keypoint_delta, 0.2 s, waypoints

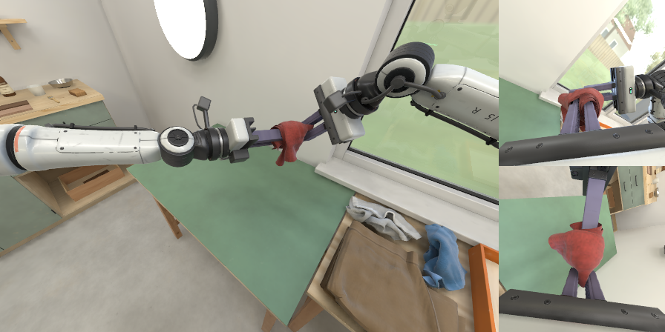R 129 269 426, -40 77 50, -25 -61 75, 13. L 92 243 392, 88 17 44, 40 -77 -50, 10. Base. Head 0 41. Camera 629, 0 66 75, 100 0 0

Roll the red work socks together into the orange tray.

R504501502498496503500502497 L499500500501500500501500500 B500500500
